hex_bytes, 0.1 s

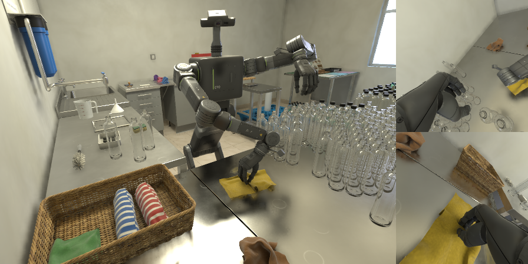R 209 589 819, -4 100 -2, -94 -4 -35, 0, tips 17 45 122, 21 59 126, 3 56 125, -13 52 122, -27 54 110. L 459 211 957, 0 100 0, -16 0 99, 31, tips 15 -24 125, 21 -70 126, 4 -70 126, -13 -71 121, -28 -73 109. Base. Camera 604, -2 38 93, 100 4 0

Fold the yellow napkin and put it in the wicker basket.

8018007E0800800800FFF8008008008008008008008008008008008008017F3800800800800800800800ABD800800800800800800800800800800800800800800800800800800
